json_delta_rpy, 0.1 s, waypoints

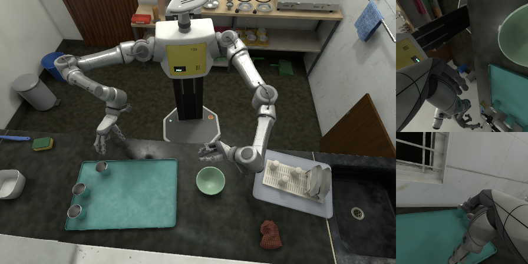R 578 -393 224, 49 10 -87, 67 -68 29, 104, tips 9 -10 133, 26 112 135, 6 113 135, -10 43 74. L 687 24 241, 6 -96 -27, 90 -6 44, 18, tips 16 -33 134, 26 -68 136, 6 -68 135, -11 -43 71. Base. Camera 1092 -23 1137, -51 4 -86, 9 100 -1

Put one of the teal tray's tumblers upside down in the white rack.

{"right": {"position": {"x": 4.1, "y": -30.3, "z": -33.2}, "rotation": {"roll": 1.0, "pitch": 2.5, "yaw": -7.8}, "grip": 0.76, "thumb": {"thumb_x": 2.9, "thumb_y": 15.0, "thumb_z": 1.0}, "index": {"index_x": -0.1, "index_y": -14.2, "index_z": 0.7}, "middle": {"middle_x": 0.0, "middle_y": -14.1, "middle_z": 0.0}, "ring": {"ring_x": -0.3, "ring_y": 0.0, "ring_z": -2.8}}, "left": {"position": {"x": 0.5, "y": 0.3, "z": -0.2}, "rotation": {"roll": 0.0, "pitch": -0.4, "yaw": -0.5}, "thumb": {"thumb_x": 0.4, "thumb_y": 0.1, "thumb_z": 0.1}, "index": {"index_x": 0.9, "index_y": 1.0, "index_z": -0.9}, "middle": {"middle_x": -1.2, "middle_y": -0.7, "middle_z": 0.1}, "ring": {"ring_x": 0.0, "ring_y": 0.0, "ring_z": 0.1}}, "base": {"forward": 0.0, "left": 0.1, "turn_left": 0.0}}
